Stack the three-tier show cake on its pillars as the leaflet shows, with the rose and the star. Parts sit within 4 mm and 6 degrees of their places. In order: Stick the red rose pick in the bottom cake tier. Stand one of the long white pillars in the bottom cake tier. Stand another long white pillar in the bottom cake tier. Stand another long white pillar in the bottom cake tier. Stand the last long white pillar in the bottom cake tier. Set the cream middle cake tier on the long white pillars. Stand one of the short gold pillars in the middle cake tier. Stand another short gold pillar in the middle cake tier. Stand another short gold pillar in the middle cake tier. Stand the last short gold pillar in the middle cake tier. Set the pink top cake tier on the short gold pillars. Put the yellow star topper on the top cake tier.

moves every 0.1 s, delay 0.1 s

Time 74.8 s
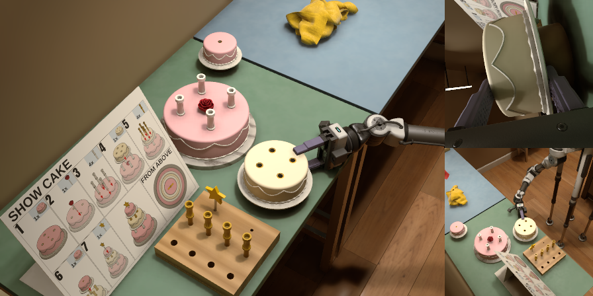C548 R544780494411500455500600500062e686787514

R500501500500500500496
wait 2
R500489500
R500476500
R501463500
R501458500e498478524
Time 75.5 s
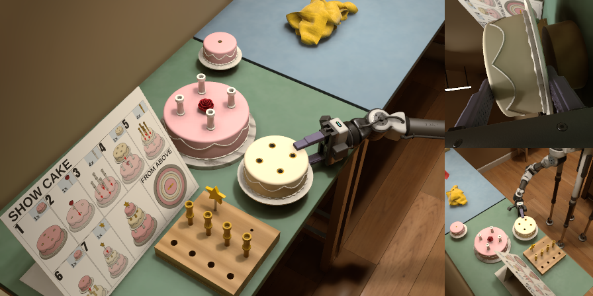C548 R544774494411501455501600501062e686784518

R500464501
R497473503
R490477510
R482477517
R476476524
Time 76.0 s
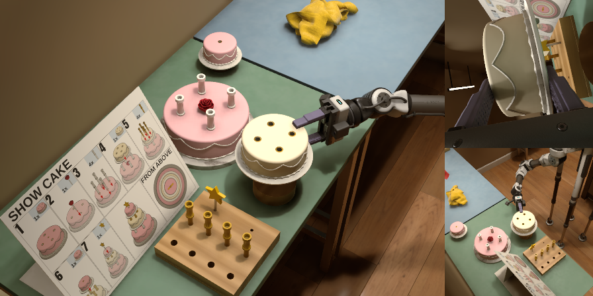C548 R540757498411501454501600501062e681771532

R472476528
R470478531
R470480532500500501500
R470483534
R469486535
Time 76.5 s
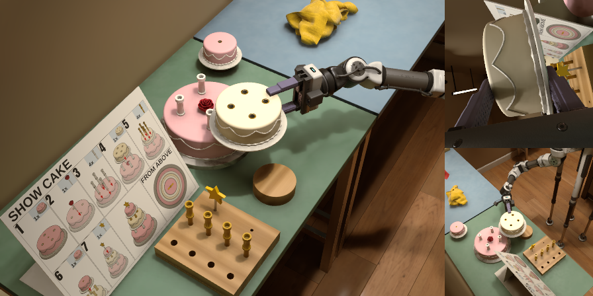C548 R524746513411501454500600501062e664765539

R469491537
R469494537
R470497538
R471499537
R474502533
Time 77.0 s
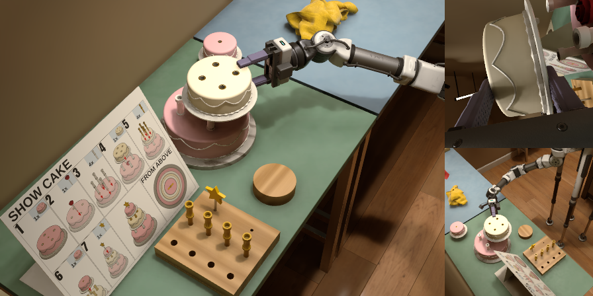C548 R507743533411500454500600501062e646762540

R479505526
R488505515
R496502506
R500500501
hold
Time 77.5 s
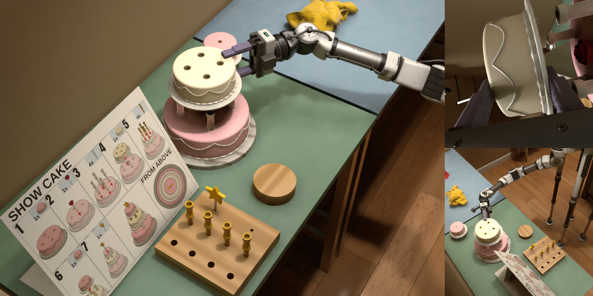C548 R501745540411500454500600501062e639761539

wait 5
R500498500
hold
hold
hold
R501504500
R502509501
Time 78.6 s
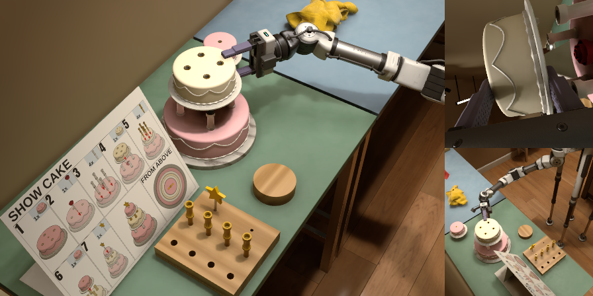C548 R501745540411500454500600501062e639761539

R502511501
R501508501
R500505500
R500502500
R500503499
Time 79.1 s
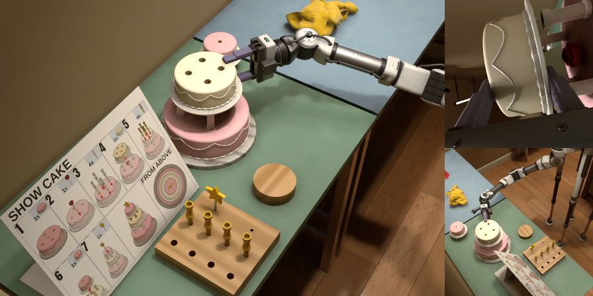C548 R502750541411500454500600501062e639764538

R501505499
R500506499
R500504500
R500502500
R500501500500500500516
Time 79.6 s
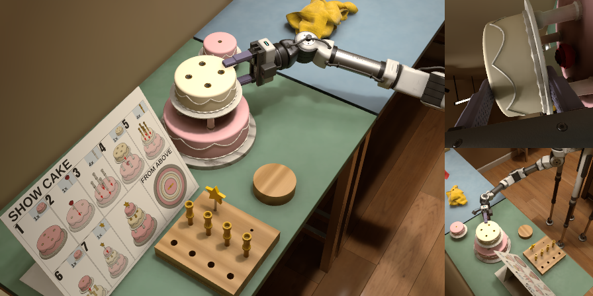C548 R502752540411500454500600500062e639765537

R500501500
hold
hold
hold
hold
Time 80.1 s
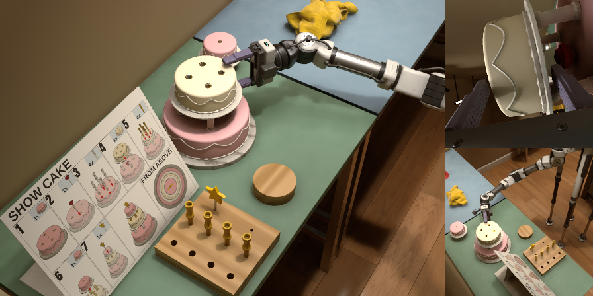C548 R502752540411500454500600501078e639765537

hold
hold
hold
R500501500
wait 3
R510499505
R520499510
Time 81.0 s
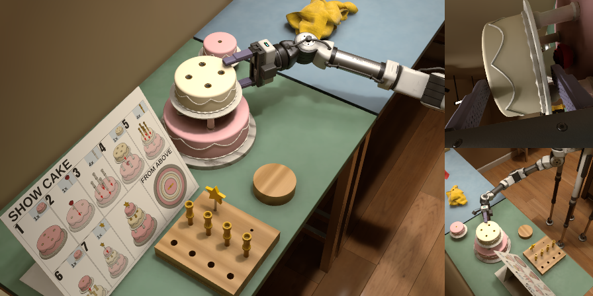C548 R503753541411500454500600501078e640765537

R523500511
R519500504502499501500
R518500490507497501500
R520500475512495502500
R523499459517492503500
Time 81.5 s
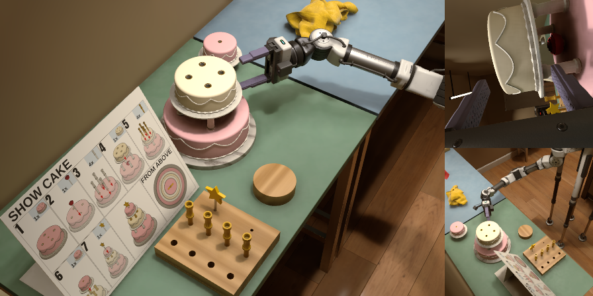C548 R514753539413503451498599510078e650767538

R524500449521490504500
R523500444523489505500e518502499
R521500442524489505461e514499500
R517501441524489505500e509493504
R513502441524489505500
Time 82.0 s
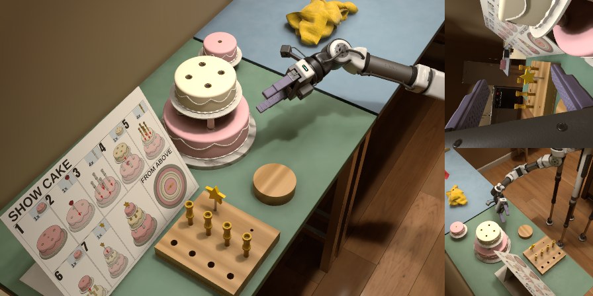C548 R525753513421517441486589544078e658768537

R509503442524488504500
R505503442524489504500
R501503442524489505500
R498503442524489505500
R495504442524489504500e462466511
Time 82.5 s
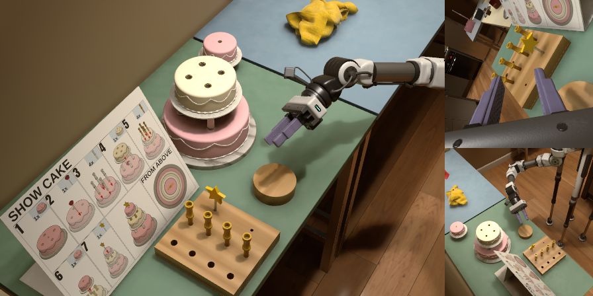C548 R528755480431540439465556575039e651753545

R492505442524489504500e453466506
R490505442524489504500
R488505443524489505500
R486507444523490505500
R484509447521491504500
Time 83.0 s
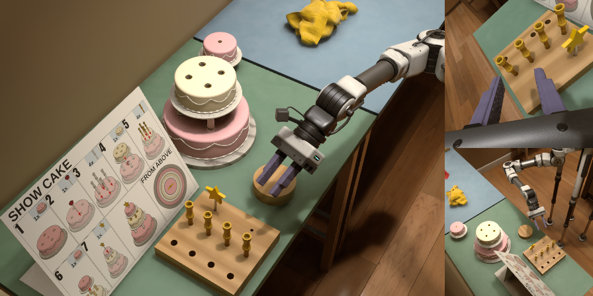C548 R523757452438558447448520583039e629739545

R484510457516493503500
R486510469511496502500
R491507484505498501500
R496504494
R498502500500500500500
